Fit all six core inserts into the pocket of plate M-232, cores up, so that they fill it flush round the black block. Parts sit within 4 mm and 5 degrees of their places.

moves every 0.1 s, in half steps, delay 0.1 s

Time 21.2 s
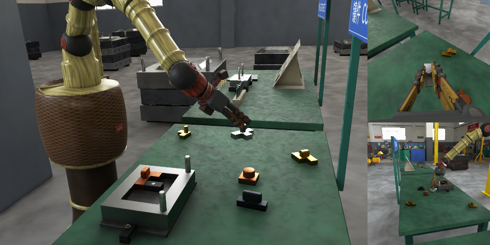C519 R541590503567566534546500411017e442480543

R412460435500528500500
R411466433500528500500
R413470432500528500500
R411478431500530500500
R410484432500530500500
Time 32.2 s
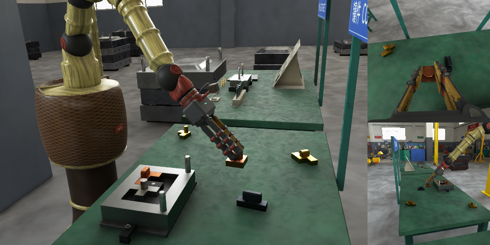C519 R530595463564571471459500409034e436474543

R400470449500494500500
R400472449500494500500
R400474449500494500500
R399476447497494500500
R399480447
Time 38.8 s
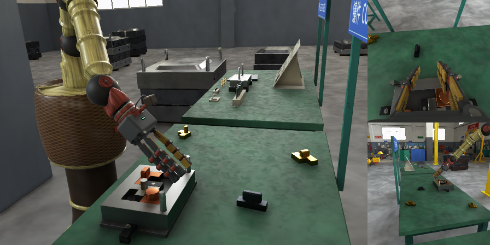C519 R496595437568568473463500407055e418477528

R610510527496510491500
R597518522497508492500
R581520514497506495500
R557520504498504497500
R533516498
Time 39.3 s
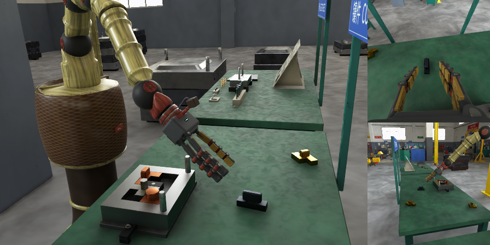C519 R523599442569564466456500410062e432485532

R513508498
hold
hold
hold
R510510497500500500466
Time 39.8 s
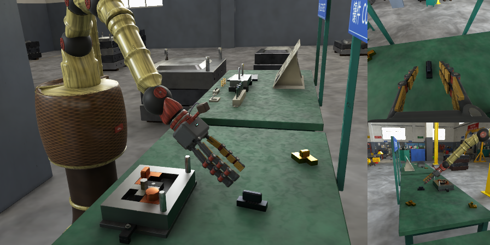C519 R528602441569563466455500411062e435489532

R523526491500498500500
R532540487500496500500
R536542485500496500500
R531534488
R524524493
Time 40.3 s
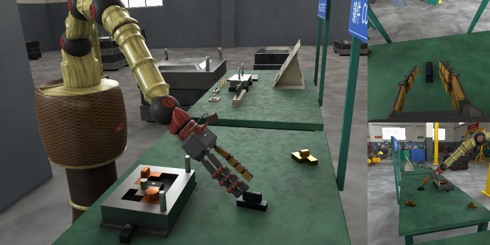C519 R534610438570564468458501409061e439498528

R515512497497500500460
R507506500497500500460
R503498500499500498461
R500498503
hold
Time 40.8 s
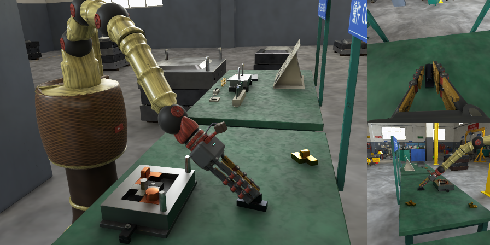C519 R538614436570563468458500409021e442504526

hold
hold
hold
hold
R498496504
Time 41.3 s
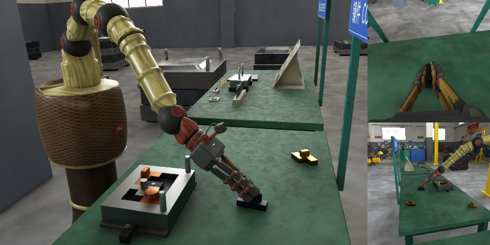C519 R538615436570563468458500409013e442504526

R498490504
R498480504
R498462504
R500446503
R500442503
R498456504
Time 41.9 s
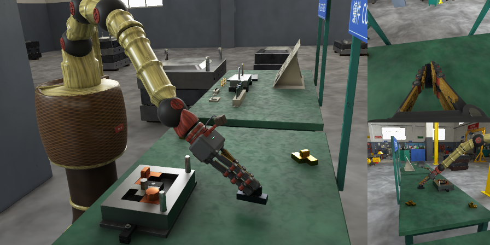C519 R538608436570564468458500409013e441500527

R498472504
hold
hold
hold
hold
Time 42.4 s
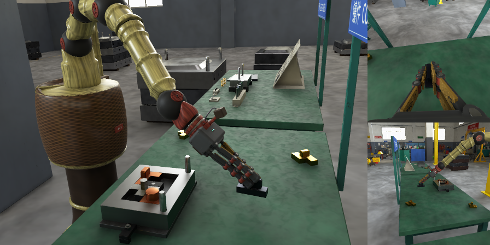C519 R538604437570564468458500409013e441496528

hold
R498492504
R498492504
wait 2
R489476505500504500500
R476460507501508502500
R459452512501520504500
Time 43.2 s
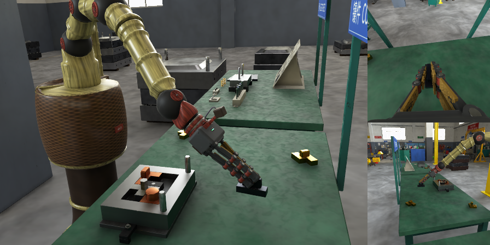C519 R538603437570564467457501410013e440494528

R444460515502532506500
R443466516505544507500
R442472515507550507500
R440478516507552507500
R437480515506554505500
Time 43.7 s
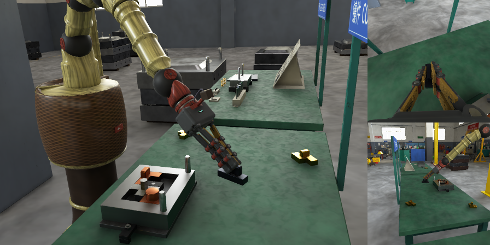C519 R525594439554568450432500427013e437480539

R438480517504554502500
R437480518501556502500e507496534
R437480518500556500500
R439478514497554500500
R437484515496554501500
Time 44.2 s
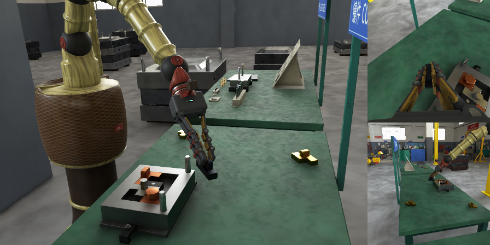C519 R509590442523571433405501467013e436477551

R437484515493556500500
R436486516490556500500
R436490516490552500500
R436502516491544501500
R438512517492534503500
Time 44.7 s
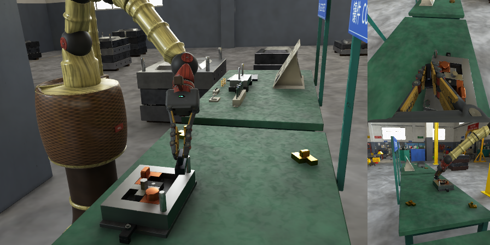C519 R493587445489567426401500515013e439478555

R458524513494522502500
R479526508
R493516505
Re505522497
hold
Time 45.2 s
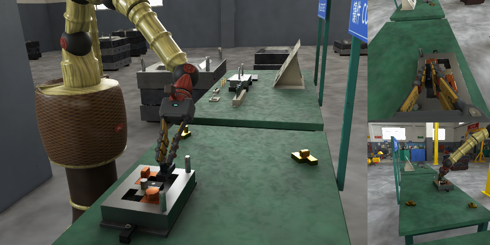C519 R484593447476564427405500531013e440483555

hold
R498496504
R497500502
R496504501
R496506501
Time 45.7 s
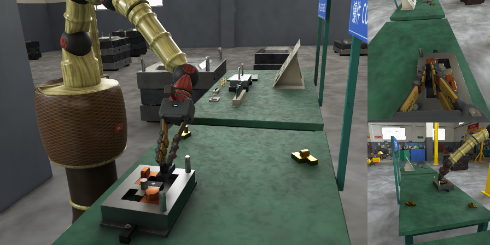C519 R484594447476564427405500531013e440484555

R497506502
R498504504
R498504504
R500504503
R500506503
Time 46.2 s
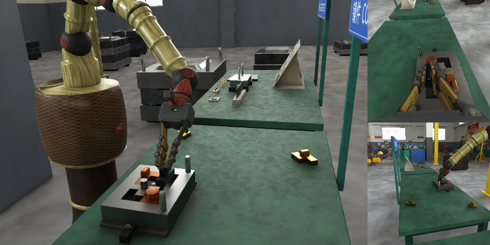C519 R483597446476564427405500531013e440485554

R500506503
R498506504
R498506504
R498506504
R500506503
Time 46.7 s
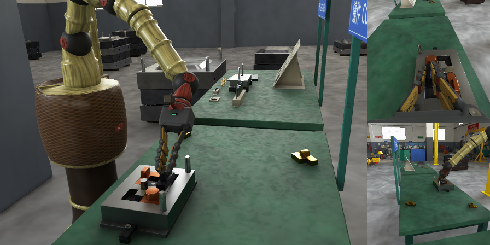C519 R483600446476564427405500531013e441488553

R500504503
R500508503500500500500
R500514503
R497514502
R497504502
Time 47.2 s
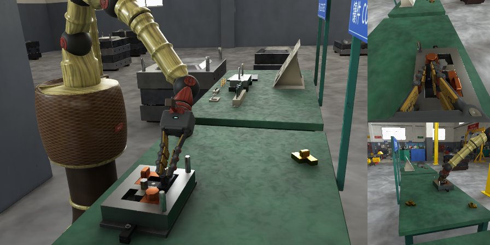C519 R483603446476564427405500531013e442490553

R498500504500500500510
hold
R498498504
hold
hold
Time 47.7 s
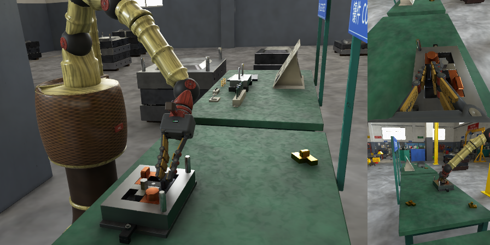C519 R483605446476564427405500531017e442491552

hold
hold
hold
R498496504
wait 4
R500496503
Re503518498
R500498503
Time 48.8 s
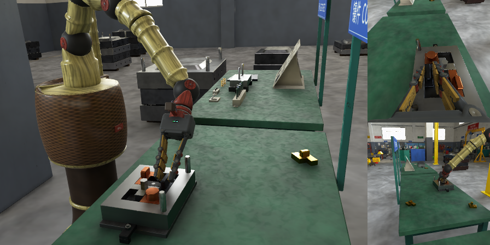C519 R483605446476564427405500531023e442491552

hold
hold
R498490501
R498474501
R502456503
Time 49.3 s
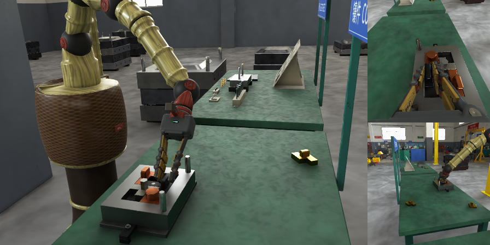C519 R483605446476564427405500531023e442492552

R520440518
R540436533500498500538
R568440547500494500500
R586452559500492500500
R596462562500488500500
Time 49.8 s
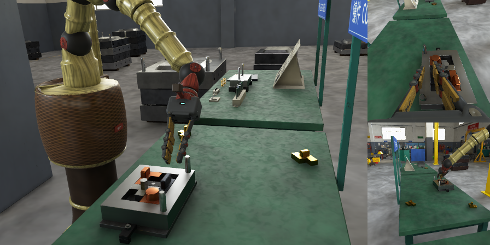C519 R491592452478564426404500529024e443483557

R598472563500486500500
R598478565500484500500
R598482565502482499500
R598486565502482499500
R598490565502482499500
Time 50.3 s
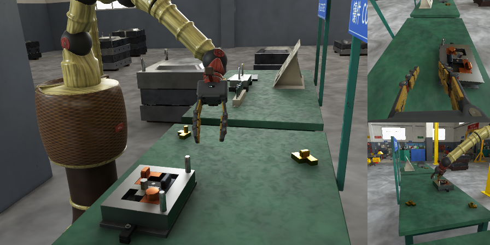C519 R517585468487564424401500517061e452481567

R598496565502482499500
R600498564502482499500
R598500563502482499500
R598504563502482499500
R597508564502482499500
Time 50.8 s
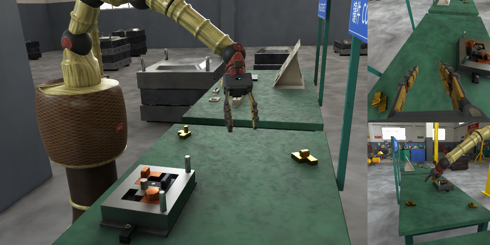C519 R544585486499565424400500501061e462484575

R597512564502480499500
R597516561502480499500
R596522559502482499500
R597528556500484497500
R593534552499486498500
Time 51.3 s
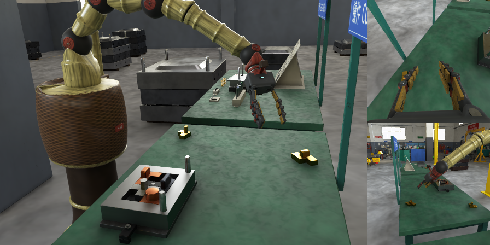C519 R570589502511566425401499485061e473493581

R581538541499490498500
R565540530
R540534511500496497500
R520526498
R506510491
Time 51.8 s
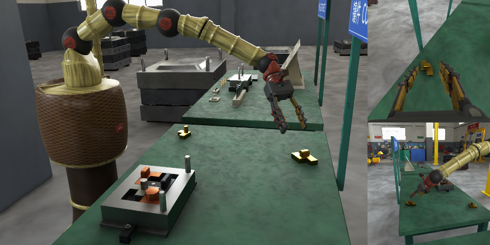C519 R590600513516566426402499479061e484512586

hold
hold
hold
Re504538499
Re504540499
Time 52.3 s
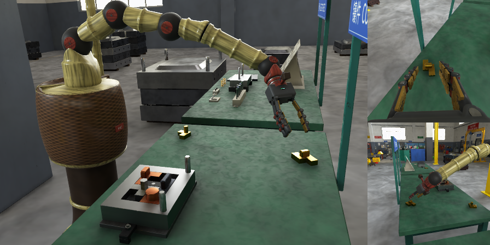C519 R592602512517565426403500478061e485514585

hold
hold
R500508486500500500482
R504522470
R506538457503498500500
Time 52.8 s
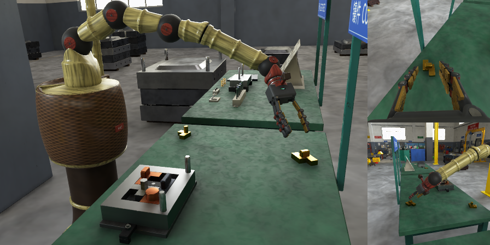C519 R592602511517565426402500478061e485517585

R508540455
R504534460
R502526472499498498460
R499514481499498498460
R496506488499500498461e507532493
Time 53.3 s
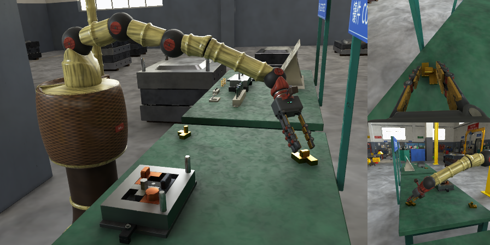C519 R595612501517567427403500477043e487531579

R494500495e505522497
hold
hold
hold
hold
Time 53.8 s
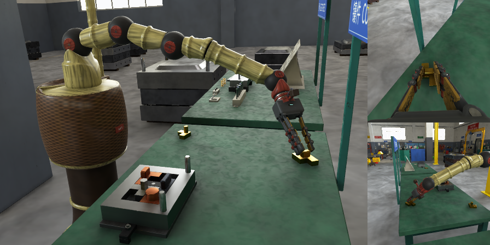C519 R595614499517566427403500477029e488532578

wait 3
R493492500
R493482500
R493464500
R494446499
R493442500
R491454501
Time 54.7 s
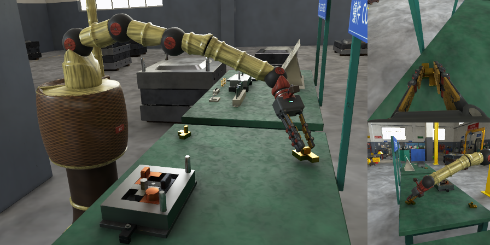C519 R595609499517566427403500477029e487527578

R494472502
hold
R496494501
hold
R493486500
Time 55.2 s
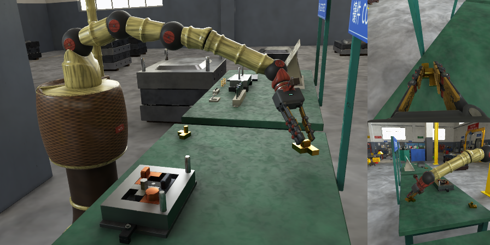C519 R595604499517566427403500477029e487522578

R483474497
R473458492499498498500
R454448486500496500500
R436442479503492500500
R419442472504486502500
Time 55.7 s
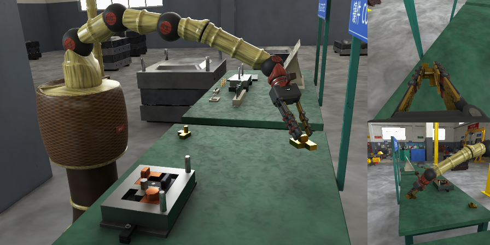C519 R591598497519566427403500475029e484511578

R405446467507482503500
R398454464508476504500
R395458462508472504500
R395466462506470505500
R393470463506470505500
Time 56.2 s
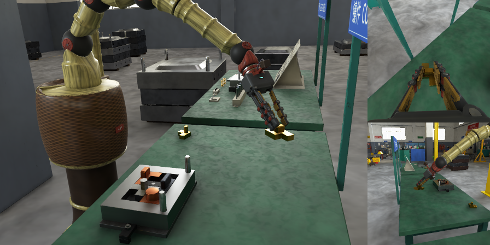C519 R567586489531570436410501457029e464481572

R392474462505470504500
R391476460502470503500
R389480461500468503500
R390482463500468503500
R390486463500470500500
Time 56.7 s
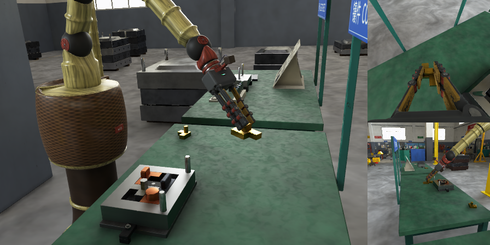C519 R540580479546573449426501433029e442464564

R392490462499470498500
R390496463496468498500
R390496463495468496500
R390500463495470493500
R392504462495470493500
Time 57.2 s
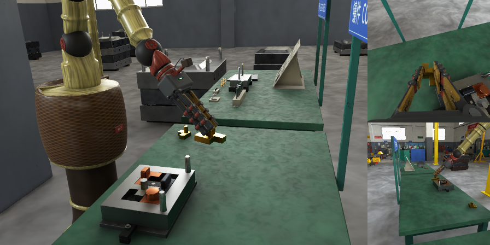C519 R511579469560571464448501415029e424456555

R393512463495472493500
R393518463495476493500
R405528467497484495500
R423536474498492497500
R452536485
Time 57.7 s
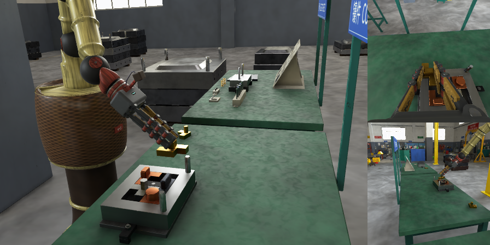C519 R484584459571566477468501405029e409461542

R475530496
R490516500498500501500
R496502501
R498494501500500500500
hold
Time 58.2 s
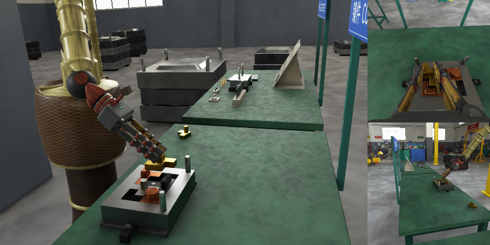C519 R477591456572566477470500405029e406466538

hold
hold
R500496503
R501502504
R501506504
R501506504
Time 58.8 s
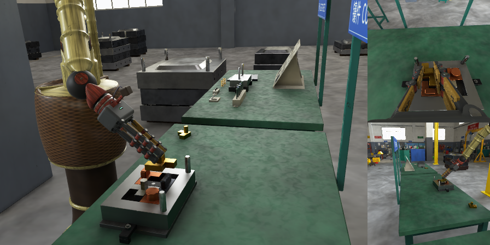C519 R478592457572566478470501405029e406466537

R499504506
R500506507
R499506506
R500506503
R498504501
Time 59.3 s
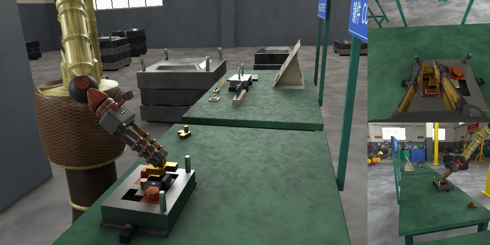C519 R478595457572566478470501405029e407468537

R498504504
R498506504
R498506504
R500506503
R498506501
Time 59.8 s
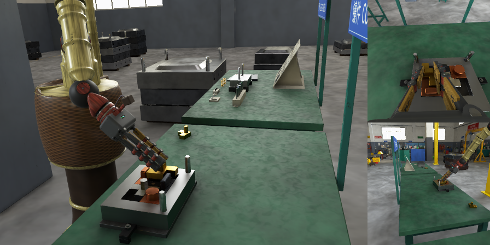C519 R478598457572566478470501405029e407471536

R498506504
R498504504
R498504504
R500506503
R498506501
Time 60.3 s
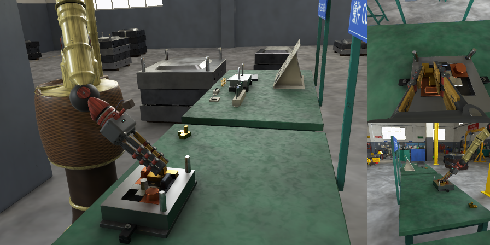C519 R478601457572566478470501405029e407473534

R500506503
R500504503
R500504503500500500510
R500502503
R500500503
